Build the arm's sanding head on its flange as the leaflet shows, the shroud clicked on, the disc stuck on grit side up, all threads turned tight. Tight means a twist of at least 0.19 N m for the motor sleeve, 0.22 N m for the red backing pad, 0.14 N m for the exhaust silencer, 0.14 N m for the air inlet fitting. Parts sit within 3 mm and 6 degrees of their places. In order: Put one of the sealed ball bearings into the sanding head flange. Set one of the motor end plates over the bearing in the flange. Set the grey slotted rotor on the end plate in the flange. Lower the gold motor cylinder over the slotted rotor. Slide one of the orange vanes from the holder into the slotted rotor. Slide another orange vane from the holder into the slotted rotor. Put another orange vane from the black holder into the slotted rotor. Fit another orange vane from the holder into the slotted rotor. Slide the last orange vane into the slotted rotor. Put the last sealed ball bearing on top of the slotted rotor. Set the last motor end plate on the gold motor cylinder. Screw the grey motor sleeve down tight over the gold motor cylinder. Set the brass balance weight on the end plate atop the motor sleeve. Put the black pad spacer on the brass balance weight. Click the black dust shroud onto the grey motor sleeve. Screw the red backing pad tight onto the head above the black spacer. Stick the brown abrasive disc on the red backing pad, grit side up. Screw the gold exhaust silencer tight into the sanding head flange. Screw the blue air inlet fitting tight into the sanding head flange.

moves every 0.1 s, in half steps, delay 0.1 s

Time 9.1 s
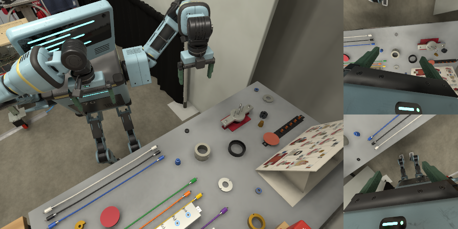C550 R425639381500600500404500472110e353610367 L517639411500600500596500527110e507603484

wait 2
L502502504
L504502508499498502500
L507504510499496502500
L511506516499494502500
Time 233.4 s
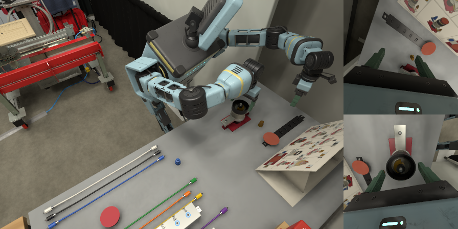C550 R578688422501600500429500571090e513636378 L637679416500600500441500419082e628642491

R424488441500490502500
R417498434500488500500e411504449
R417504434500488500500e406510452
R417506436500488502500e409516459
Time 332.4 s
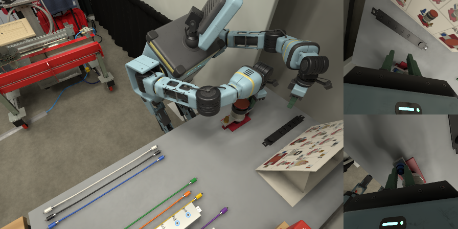C550 R595703433500600500524500403018e530649391 L629679409500600500439500420034e624642484

R500500500500604500500
R500500500500608500500
R500500500500612500500
R500500500500610500500
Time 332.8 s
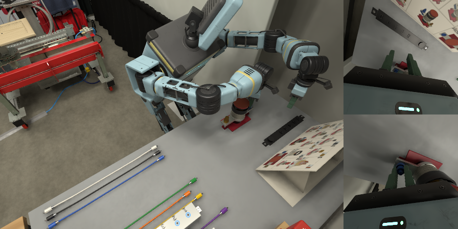C550 R595703433500600500453500412018e530647392 L629679409500600500439500420034e624642484

R500500500500608498500e496484501
R500500498500610498500
R500500498500612500500
R498500498500610500500
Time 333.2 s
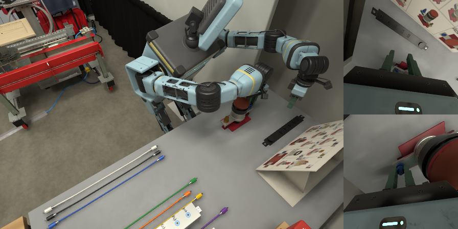C550 R595703433500600501406500466018e529645392 L629679409500600500439500420034e624643484

R498500498500610500500e496480503
R498500498500608500500
R498500498500608500500
R498500498500610500500
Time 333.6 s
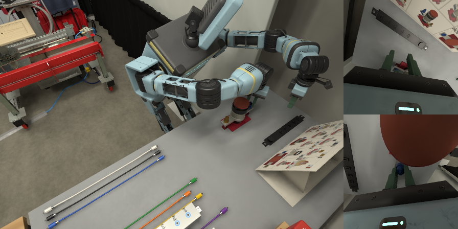C550 R595703433500600501418500557018e529641393 L629679409500600500439500420034e624642484

R498500498500610500500
R498500498500608500500e497476509
R498500500500608500500
R498500500500610500500
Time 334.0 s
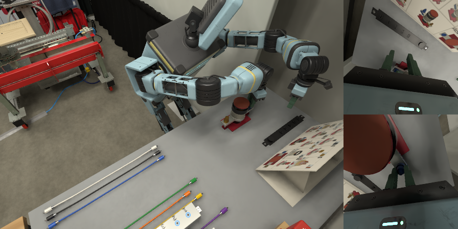C550 R596703433500600501477499597018e529637394 L629679409500600500439500420034e624642484

R498500500500608500500
R498500500500608500500
R498500500500608500500
R498500500500608500500e498472516
